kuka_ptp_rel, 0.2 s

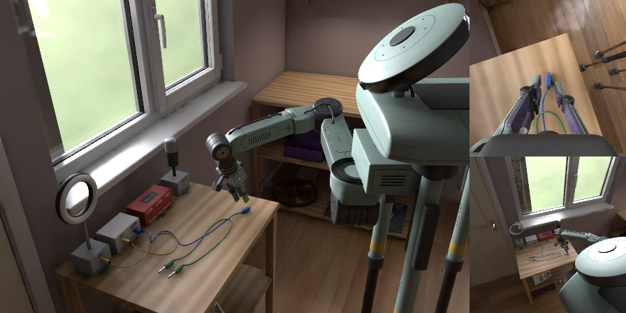R joints 90 108 -94 115 95 -99 154, 541 -308 836, -25 -28 -93, -75 66 0, 24. Torso joints 596. Base. Camera 456 956 1664, 7 -88 -47, -100 -6 -3

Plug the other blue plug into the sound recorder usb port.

PTP_REL {A1 -0.44, A2 -1.98, A3 -2.45, A4 0.50, A5 -2.28, A6 1.15, A7 2.04}
